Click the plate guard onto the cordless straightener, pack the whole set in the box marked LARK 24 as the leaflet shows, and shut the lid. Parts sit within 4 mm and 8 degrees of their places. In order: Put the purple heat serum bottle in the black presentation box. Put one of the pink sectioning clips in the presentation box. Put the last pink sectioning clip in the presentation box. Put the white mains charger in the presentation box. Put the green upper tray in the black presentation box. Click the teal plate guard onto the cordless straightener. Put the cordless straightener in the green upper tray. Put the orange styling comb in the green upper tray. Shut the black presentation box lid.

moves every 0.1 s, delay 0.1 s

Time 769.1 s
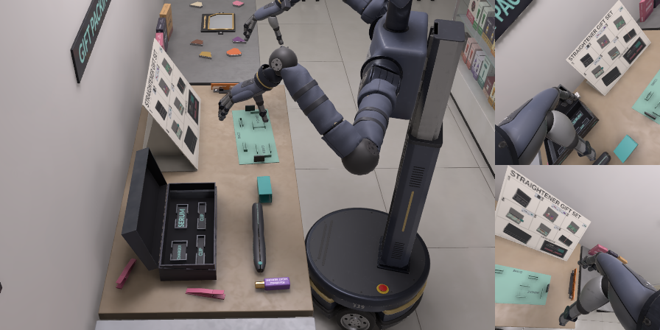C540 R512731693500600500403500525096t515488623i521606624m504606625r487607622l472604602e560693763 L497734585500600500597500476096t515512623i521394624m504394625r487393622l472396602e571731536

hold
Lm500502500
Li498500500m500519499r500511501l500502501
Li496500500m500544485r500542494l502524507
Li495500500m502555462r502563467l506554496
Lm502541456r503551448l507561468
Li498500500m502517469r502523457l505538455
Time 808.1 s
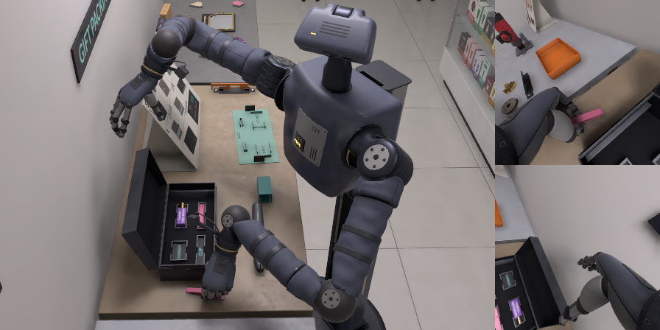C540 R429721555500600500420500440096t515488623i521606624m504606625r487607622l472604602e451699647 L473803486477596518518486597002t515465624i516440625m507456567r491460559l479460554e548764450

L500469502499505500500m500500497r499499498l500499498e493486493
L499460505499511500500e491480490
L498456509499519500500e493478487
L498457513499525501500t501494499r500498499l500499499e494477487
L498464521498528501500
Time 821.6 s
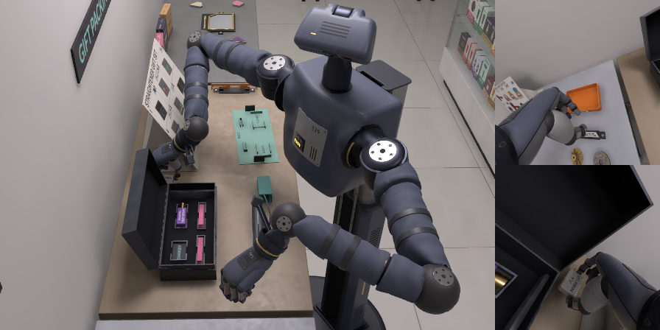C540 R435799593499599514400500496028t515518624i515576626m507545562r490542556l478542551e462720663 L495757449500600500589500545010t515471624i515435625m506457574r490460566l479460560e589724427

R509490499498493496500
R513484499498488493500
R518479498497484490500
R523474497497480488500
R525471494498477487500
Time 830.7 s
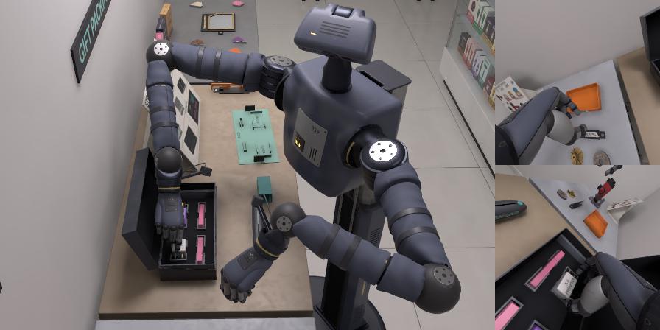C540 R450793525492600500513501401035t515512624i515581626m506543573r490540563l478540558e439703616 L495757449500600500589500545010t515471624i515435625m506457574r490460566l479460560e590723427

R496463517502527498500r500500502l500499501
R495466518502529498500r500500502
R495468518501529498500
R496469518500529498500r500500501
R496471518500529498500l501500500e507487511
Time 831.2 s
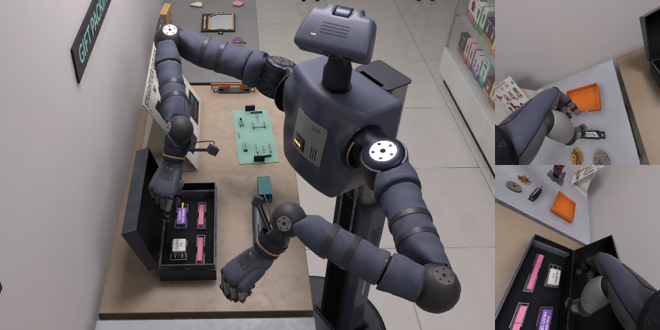C540 R448773534497600504465503407035t515512624i515581626m506543574r490540565l478539559e443699630 L495757449500600500589500545010t515471624i515435625m506457574r490460566l479460560e590723427

R495473518500529498500
R495474518500529498500
R496475519500529498500
R497475519500529498500
R496476519499529499500
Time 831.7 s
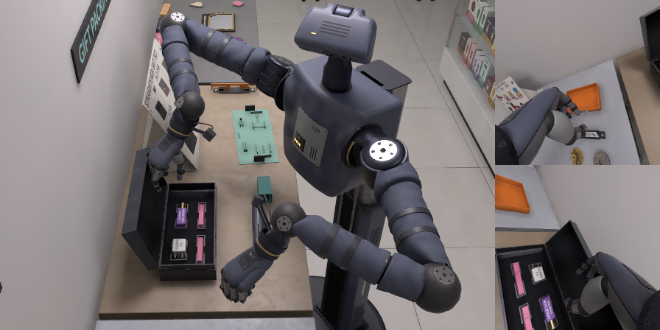C540 R446758544503600502421503439035t515512624i515581626m506543574r490540566l479539559e447693636 L495757449500600500589500545010t515471624i515435625m506457574r490460566l479460560e590723427

R496477518499529499500e504486500
R496478519499529499500e505483498
R496479519499529500500
R497480518499529500500
R497481518499529501500
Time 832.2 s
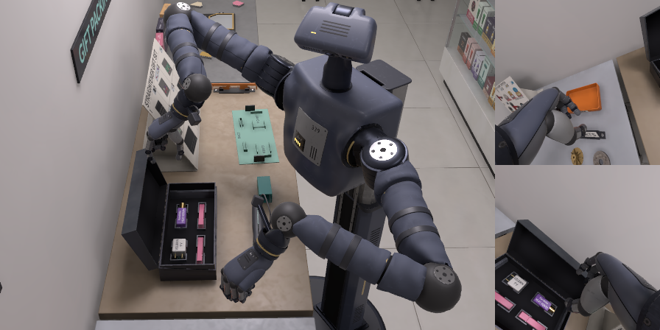C540 R443745554503600496401503489035t515512624i515581626m506543574r490540566l479539559e450686637 L495757449500600500589500545010t515471624i515435625m506457574r490460566l479460560e590723427

R497483518499529501500
R497484518499529501500
R497485517500527501500e505484494
R497487515500524501500e510477494
R498490511500519501500e510477495
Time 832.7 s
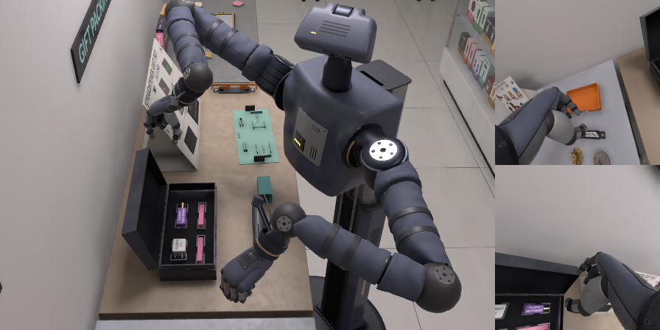C540 R441736564498600493409501542035t515512624i515581626m506543574r490540566l479539559e452680636 L495757449500600500589500545010t515471624i515435625m506457574r490460566l479460560e590723427

R499493508501514501500e508482495
R499496505501508501500e505489497
hold
hold
hold
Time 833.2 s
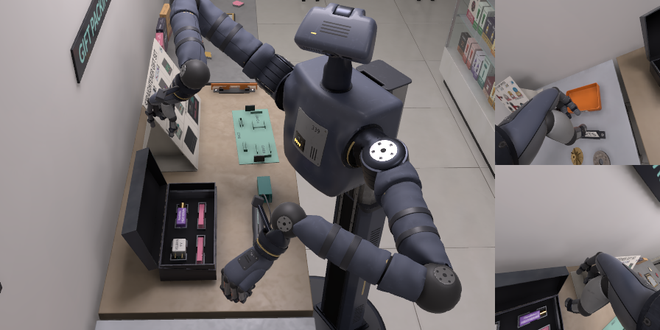C540 R441732568494600494421499561035t515512624i515581626m506543574r490540566l479539559e455672634 L495757449500600500589500545010t515471624i515435625m506457574r490460566l479460560e590723427

hold
Rt500497501i501504501m500500505
Rt500490501i503512501m499502521
Rt500482500i505518500m499523542
Rt501480498i506517499m500555544
Rt501485498i506512498m501553528
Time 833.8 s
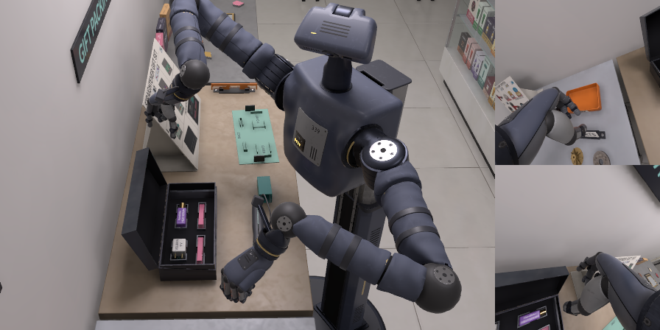C540 R441732568494600494421499561052t515502625i518593627m505547598r490540566l479539559e455672634 L495757449500600500589500545010t515471624i515435625m506457574r490460566l479460560e590723427

Ri504506498m501536508
Rt500497499m501517499
hold
hold
B494500492
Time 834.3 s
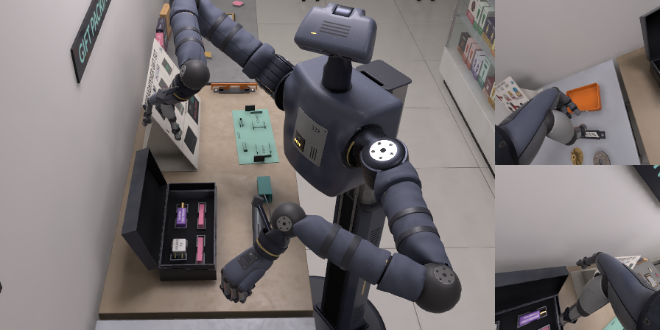C540 R441732568494600494420499561096t515488623i524602626m506604625r490540566l479539559e455672634 L495757449500600500589500545010t515471624i515435625m506457574r490460566l479460560e590723427

B482500478
B469501462
R505498506 L504497505 B458502448
L503497505 B450503438
L502498503 B445503433
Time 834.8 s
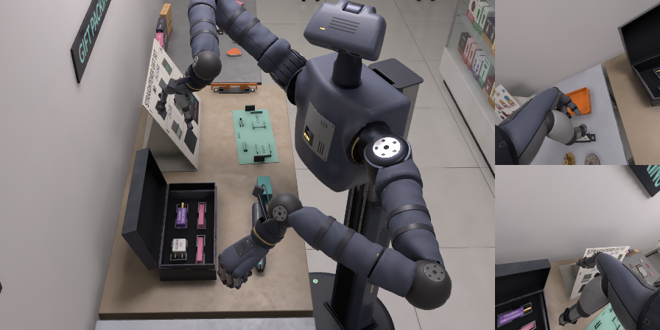C540 R451733586494600495427499569096t515488623i524601626m506606625r490540566l479539559e474672651 L493757462500600500594500535010t515471624i515435625m506457574r490460566l479460560e586723431

B444503432
B447503435
B453503442
B462502454
B474501469
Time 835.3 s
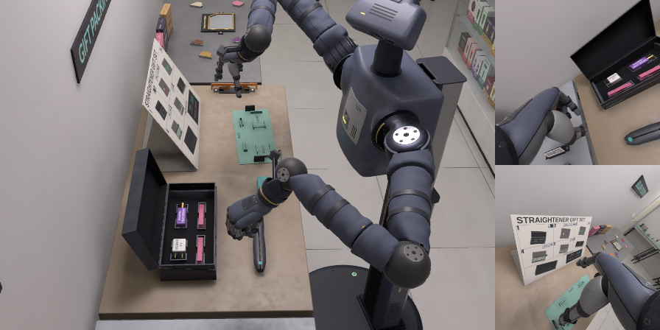C540 R488732626492600496446499584096t515488623i524601626m506606625r490540566l479539559e524672683 L497757496500600500599500511010t515471624i515435625m506457574r490460566l479460560e578723442

B487501486
R495501496 L496503496
R495501496500500499500
hold
hold
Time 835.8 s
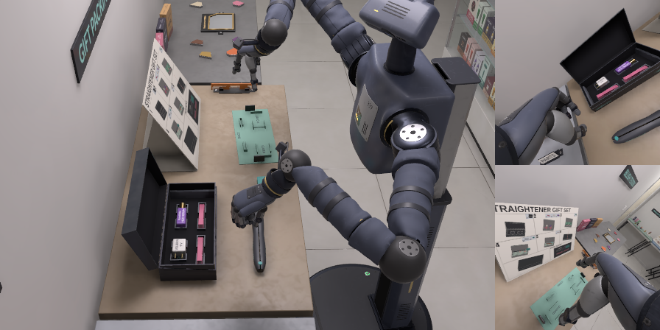C540 R496733633492600496451499587096t515488623i524601626m506606625r490540566l479539559e537672688 L499757502500600500600500506010t515471624i515435625m506457574r490460566l479460560e577723444

L503498502
hold
hold
hold
hold
